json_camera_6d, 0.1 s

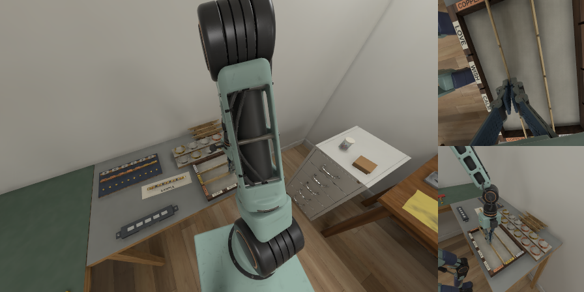R 63 119 738, 6 75 66, -44 -58 69, 2. Camera 683, 0 -66 -75
{"arm": {"position": [0.063, 0.119, 0.738], "rotation": [-0.894, 0.335, -0.296, -0.443, -0.575, 0.687], "gripper": 0.002}}

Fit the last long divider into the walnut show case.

{"arm": {"position": [0.063, 0.123, 0.743], "rotation": [-0.895, 0.334, -0.296, -0.443, -0.576, 0.687], "gripper": 0.000}}
